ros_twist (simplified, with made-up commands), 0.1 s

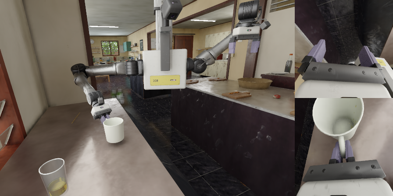R 393 -340 91, 50 50 -71, 70 -72 -1, 11. L 352 358 444, 0 0 -100, 0 -100 0, 94. Base. Camera 1119 -77 445, -96 -5 -29, -4 100 -4

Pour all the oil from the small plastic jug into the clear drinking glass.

right_twist: {linear: {x: -0.009, y: -0.004, z: -0.053}, angular: {x: 0.00, y: 0.00, z: 0.00}}
right_gripper: {position: 0.000}
left_twist: {linear: {x: 0.000, y: 0.000, z: 0.000}, angular: {x: 0.00, y: 0.00, z: 0.00}}
left_gripper: {position: 0.094}
cmd_vel: {linear: {x: 0.000, y: 0.000}, angular: {z: 0.00}}
